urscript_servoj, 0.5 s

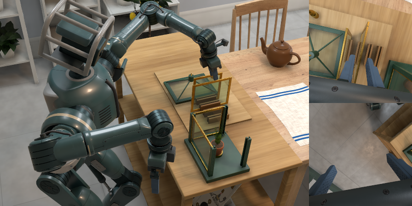R joints -13 128 31 104 -50 93 -150, 380 -330 335, 0 0 -100, 0 100 0, 110. L joints 125 62 -121 100 -88 81 65, 496 372 200, 23 13 -97, 50 -87 0, 25. Torso joints 348. Base. Camera 522 -1129 1321, -14 74 -66, 98 19 0
servoj([-0.2301, 2.2422, 0.5421, 1.8089, -0.8811, 1.6202, -2.6215]) # right
rq_move(0) # right
servoj([2.1767, 1.0812, -2.1097, 1.7468, -1.5398, 1.4176, 1.1319]) # left
rq_move(197) # left
set_torso([0.348])
set_base([0.000, 0.000, 0.0000])

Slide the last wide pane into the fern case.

servoj([-0.2304, 2.2411, 0.5413, 1.8104, -0.8823, 1.6189, -2.6211]) # right
servoj([2.1123, 1.0787, -2.1838, 1.7710, -1.5970, 1.2960, 1.1749]) # left
set_base([0.000, 0.000, -0.0001])
